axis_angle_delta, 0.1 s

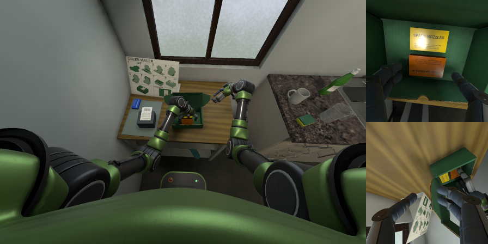R 674 -199 170, 5 62 -78, -94 29 16, 39, tips 0 -28 146, 12 28 146, -12 28 146. L 541 -13 60, 2 0 -100, 6 -100 0, 99, tips 0 58 145, 12 -57 146, -12 -57 146. Base. Camera 99 2 864, 46 2 -89, 4 -100 0

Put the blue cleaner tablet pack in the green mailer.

right position: 0.0 0.0 0.0; gripper: 3.9; thumb: 0.0 0.0 0.0; index: 0.0 0.0 0.0; middle: 0.0 0.0 0.0
left position: -0.7 -0.1 5.0; rotation: 0.05 -1.00 0.00 4.4; gripper: 9.9; thumb: 0.0 0.0 0.0; index: 0.0 0.0 0.0; middle: 0.0 0.0 0.0
base: 0.0 0.0 0.0
